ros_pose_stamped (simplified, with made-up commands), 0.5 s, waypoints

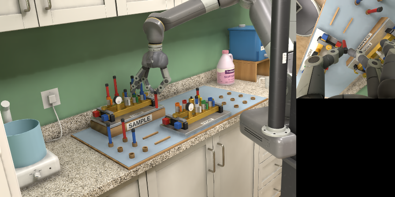R 402 435 1104, 4 7 -100, 57 82 8, 9, tips 0 -17 175, 30 95 176, 0 15 177, -30 95 176. Camera -887 789 1502, 92 -23 -31, -27 -96 -9
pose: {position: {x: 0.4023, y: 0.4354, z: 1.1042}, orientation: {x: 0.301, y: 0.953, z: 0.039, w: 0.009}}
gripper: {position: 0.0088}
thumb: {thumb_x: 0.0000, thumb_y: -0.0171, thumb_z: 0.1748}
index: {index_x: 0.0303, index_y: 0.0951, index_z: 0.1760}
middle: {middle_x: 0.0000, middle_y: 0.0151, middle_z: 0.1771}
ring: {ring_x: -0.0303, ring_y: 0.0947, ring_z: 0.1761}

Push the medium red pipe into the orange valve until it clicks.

pose: {position: {x: 0.4550, y: 0.3348, z: 1.1140}, orientation: {x: 0.303, y: 0.953, z: 0.026, w: 0.007}}
gripper: {position: 0.0000}
thumb: {thumb_x: 0.0000, thumb_y: -0.0007, thumb_z: 0.1674}
index: {index_x: 0.0303, index_y: 0.0954, index_z: 0.1758}
middle: {middle_x: 0.0000, middle_y: -0.0106, middle_z: 0.1646}
ring: {ring_x: -0.0303, ring_y: 0.0948, ring_z: 0.1760}
